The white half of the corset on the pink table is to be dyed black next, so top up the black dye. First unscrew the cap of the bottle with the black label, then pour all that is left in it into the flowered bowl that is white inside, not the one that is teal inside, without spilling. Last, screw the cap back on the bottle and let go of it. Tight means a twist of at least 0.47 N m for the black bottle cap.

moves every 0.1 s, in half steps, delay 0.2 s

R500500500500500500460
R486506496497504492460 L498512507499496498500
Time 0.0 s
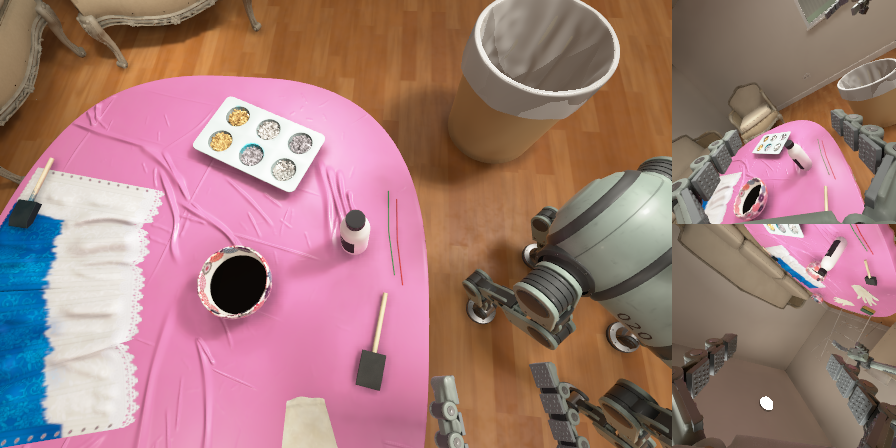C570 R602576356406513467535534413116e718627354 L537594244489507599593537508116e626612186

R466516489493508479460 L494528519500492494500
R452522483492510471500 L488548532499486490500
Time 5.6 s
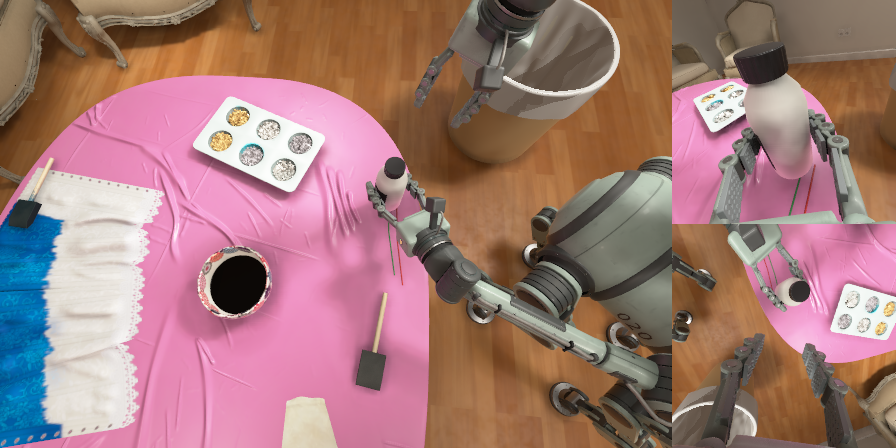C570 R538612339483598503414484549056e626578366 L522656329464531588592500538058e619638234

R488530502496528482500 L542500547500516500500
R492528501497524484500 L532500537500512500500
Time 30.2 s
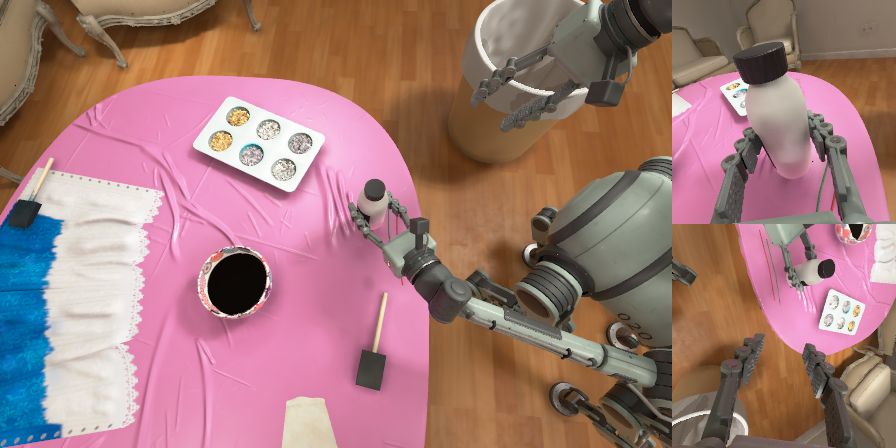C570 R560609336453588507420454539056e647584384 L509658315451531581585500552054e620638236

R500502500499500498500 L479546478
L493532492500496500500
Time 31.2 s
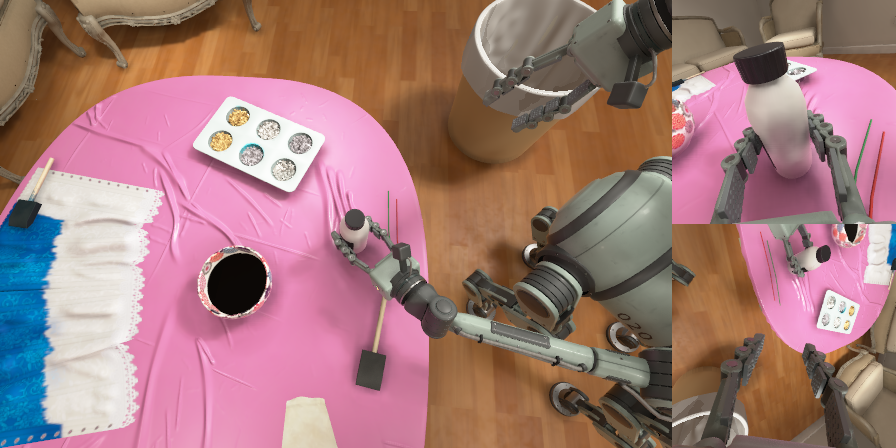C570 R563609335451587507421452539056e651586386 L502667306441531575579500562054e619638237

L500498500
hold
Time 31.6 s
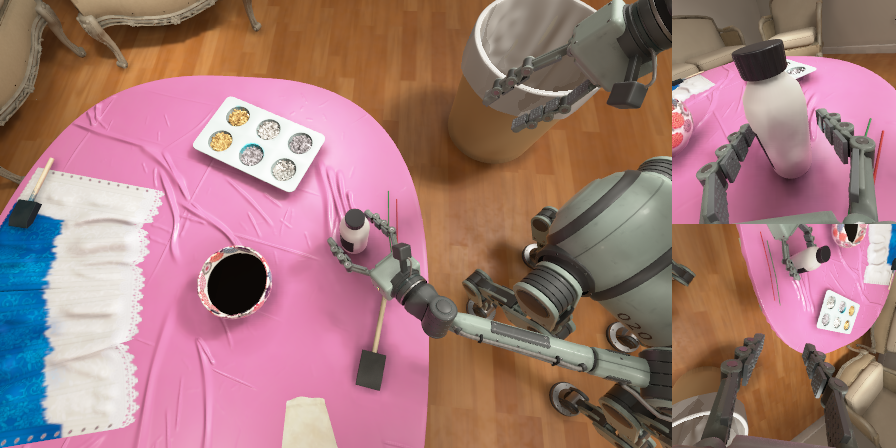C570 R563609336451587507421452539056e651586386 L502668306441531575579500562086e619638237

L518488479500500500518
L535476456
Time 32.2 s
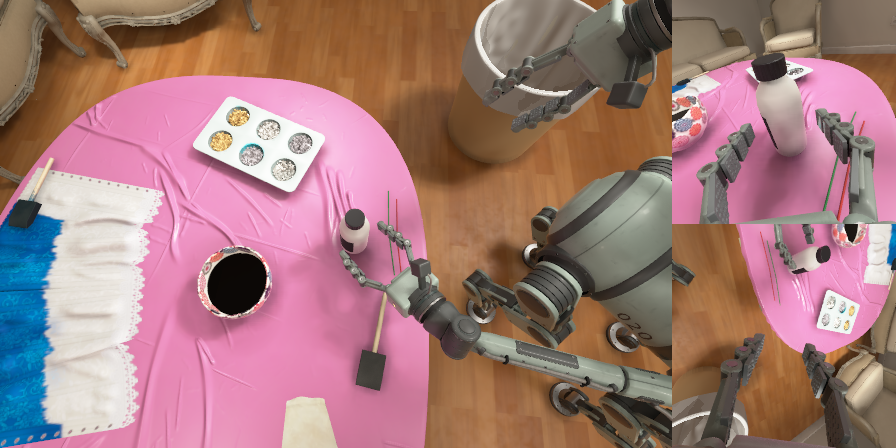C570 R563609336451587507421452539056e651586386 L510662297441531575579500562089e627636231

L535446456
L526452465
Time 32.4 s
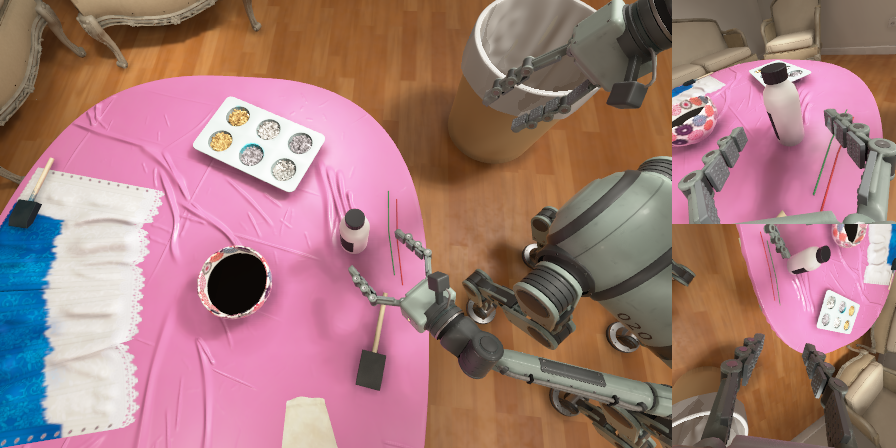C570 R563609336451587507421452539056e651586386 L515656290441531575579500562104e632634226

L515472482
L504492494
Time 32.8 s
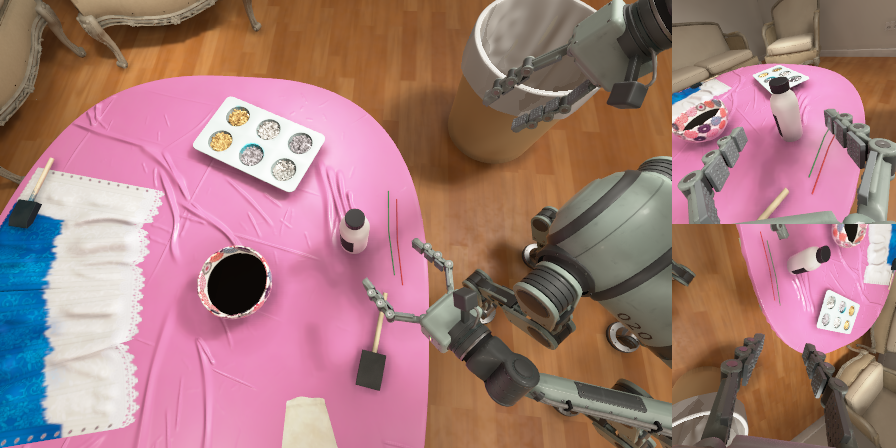C570 R563609336451587507421452539056e651586386 L520648284441531575579500562104e639630221

hold
hold
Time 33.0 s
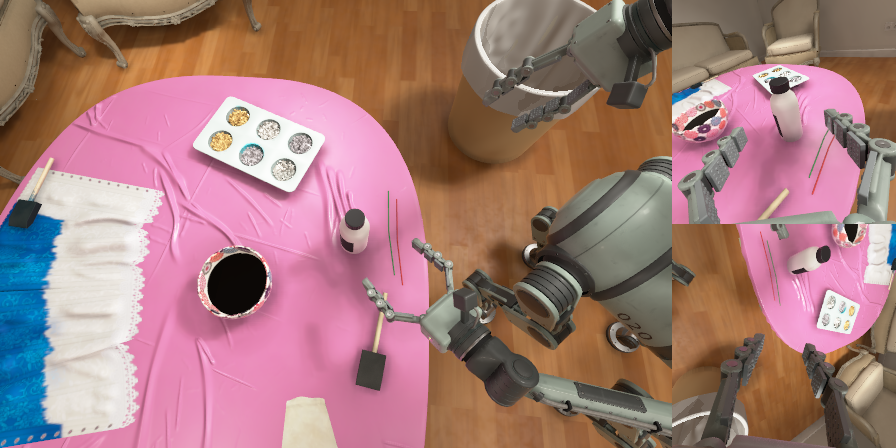C570 R563609335451587507421452539056e651586386 L520649284441531575579500562104e639630221

hold
hold
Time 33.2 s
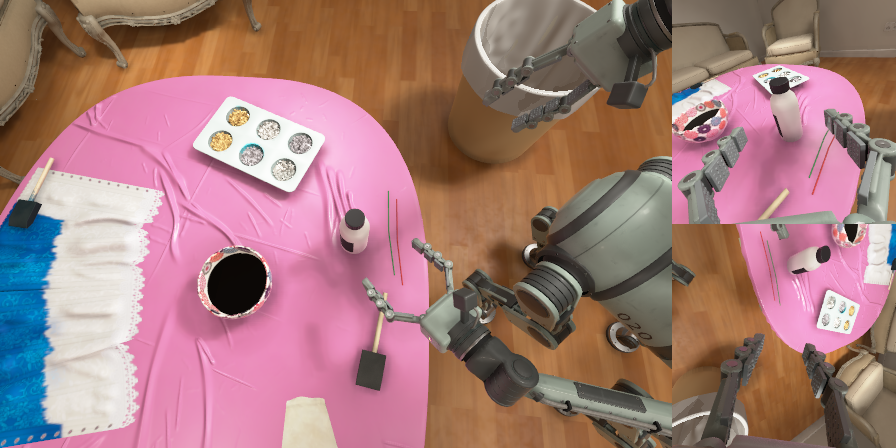C570 R563609335451587507421452539056e651586386 L520649284441531575579500562104e639630221

hold
hold
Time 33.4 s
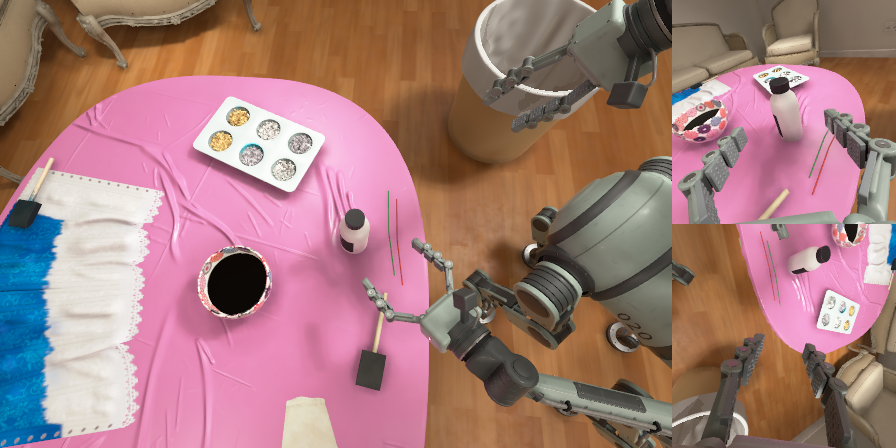C570 R563609335451587507421452539056e651586386 L520649284441531575579500562104e639630221

hold
hold
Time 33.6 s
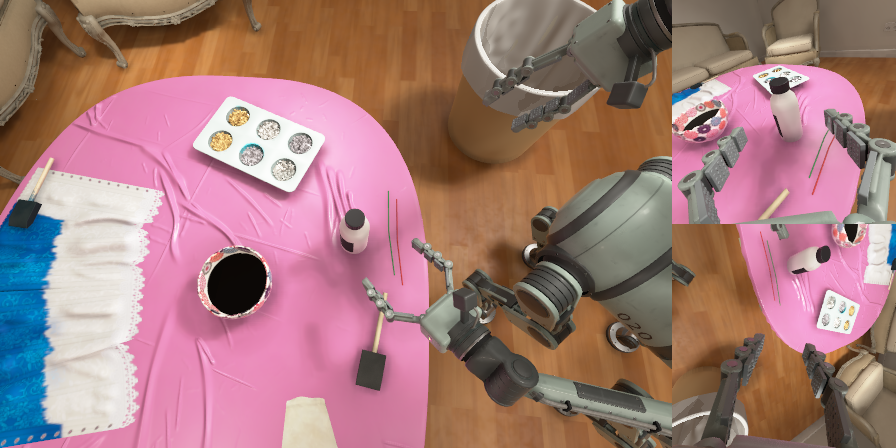C570 R563609335451587507421452539056e651586386 L520649284441531575579500562104e639630221

hold
hold
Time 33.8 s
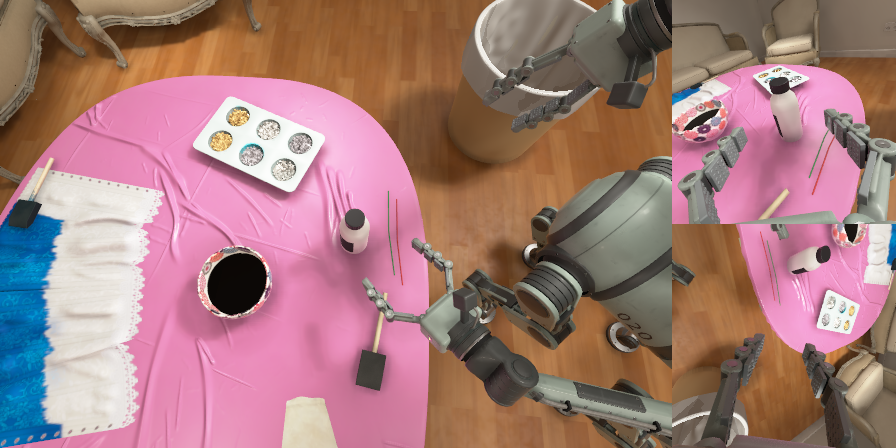C570 R563609335451587507421452539056e651586386 L520649284441531575579500562104e639630221

hold
hold
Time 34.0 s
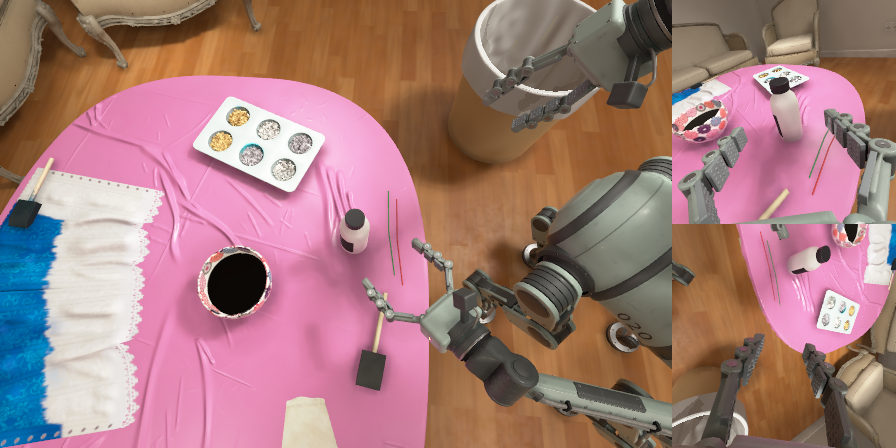C570 R563609336451587507421452539056e651586386 L520649284441531575579500562104e639630221

hold
hold
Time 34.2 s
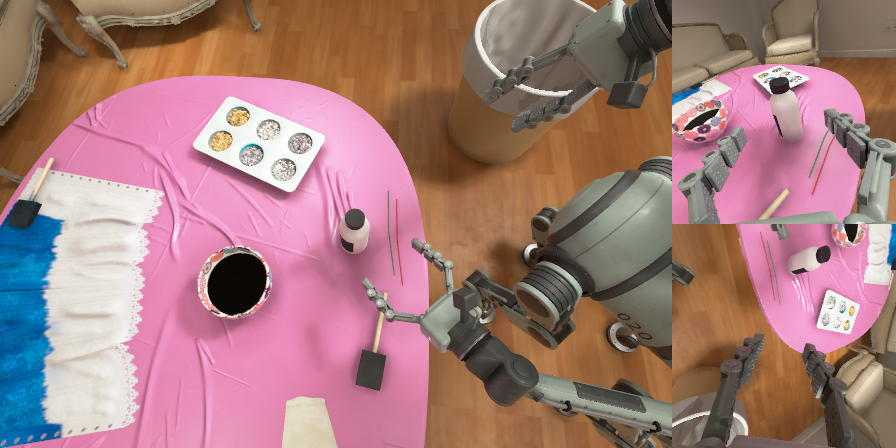C570 R563609336451587507421452539056e651586386 L520649284441531575579500562104e639630221

done
